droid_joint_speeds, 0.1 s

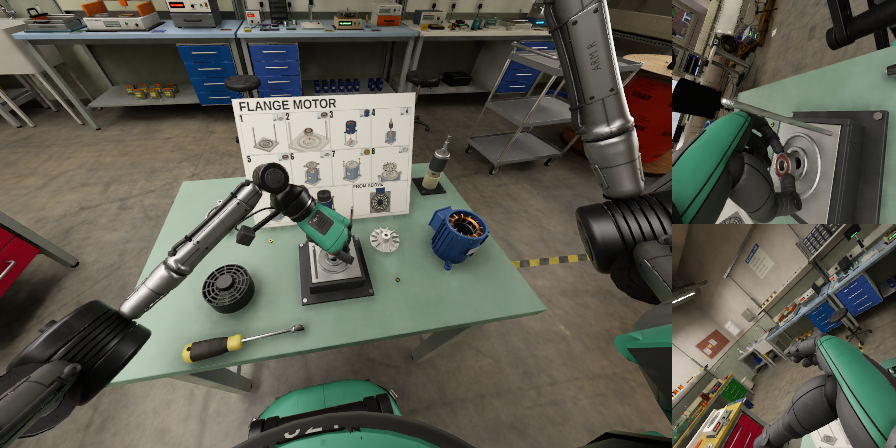R joints 67 45 -23 102 -92 47 -109, 570 -116 519, 9 99 -8, 99 -8 11, 96, tips 15 -12 123, 21 106 124, 4 106 125, -13 107 122, -28 104 102. L joints 49 17 -49 96 78 -87 -82, 411 -64 65, 21 -22 -95, 71 71 -1, 15, tips 17 -25 107, 17 -66 108, 6 -44 67, -10 -41 59, -21 -40 54. Torso joints 246. Base. Head -9 42. Camera 134 -14 495, 64 -12 -76, -16 -99 2

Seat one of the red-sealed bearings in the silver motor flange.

[0.00, 0.00, 0.00, 0.00, 0.00, 0.00, 0.00, 0.00, 0.000, 0.000, 0.000, 0.000, 0.000, 0.000, 0.000, 0.000, 0.000, 0.000, 0.000, 0.000, 0.000, 0.000, 0.000, -0.04, 0.04, -0.03, 0.09, -0.06, 0.02, 0.02, 0.87, 0.000, 0.000, 0.000, 0.000, 0.000, 0.000, 0.000, 0.000, 0.000, 0.000, 0.000, 0.000, 0.000, 0.000, 0.000, 0.000, 0.000, 0.000, 0.00, 0.00, 0.00]
